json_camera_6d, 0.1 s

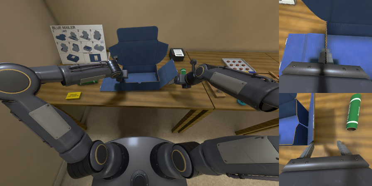R 243 -61 613, -19 11 97, 98 5 19, 80. L -127 -118 694, 3 2 100, 100 0 -3, 2. Base. Head 0 53. Camera 542, 0 -60 -80
{"right": {"position": [0.243, -0.061, 0.613], "rotation": [0.028, -0.993, 0.117, 0.981, 0.050, 0.190], "gripper": 0.080}, "left": {"position": [-0.127, -0.118, 0.694], "rotation": [0.000, -1.000, 0.018, 0.999, 0.000, -0.034], "gripper": 0.002}, "base": [0.000, 0.000, 0.000], "head": [-0.001, 0.926]}

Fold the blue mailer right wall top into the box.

{"right": {"position": [0.214, -0.094, 0.607], "rotation": [0.031, -0.983, 0.179, 0.937, 0.091, 0.338], "gripper": 0.080}, "left": {"position": [-0.128, -0.111, 0.702], "rotation": [0.023, -1.000, 0.012, 0.999, 0.023, -0.025], "gripper": 0.000}, "base": [0.000, 0.000, 0.000], "head": [-0.001, 0.926]}
